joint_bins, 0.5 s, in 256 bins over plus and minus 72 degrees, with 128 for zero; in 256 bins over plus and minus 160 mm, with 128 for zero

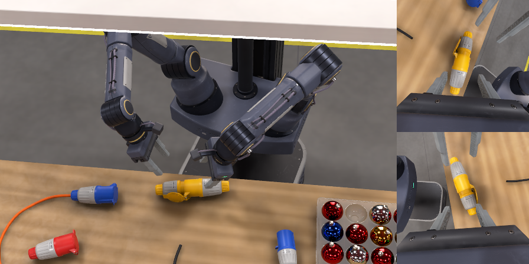R joints -2 28 20 76 -2 77 -78, 496 -67 125, -4 46 -89, 99 14 3, 58. L joints -7 24 15 81 -2 74 -35, 482 68 123, 1 -42 -91, -82 -52 23, 68. Torso joints 313. Base. Camera 1333 487 1564, -54 -27 -80, -38 92 -6

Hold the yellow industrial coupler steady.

131 136 134 127 129 128 104 134 131 135 132 129 131 122 114 158 128 128 128 128
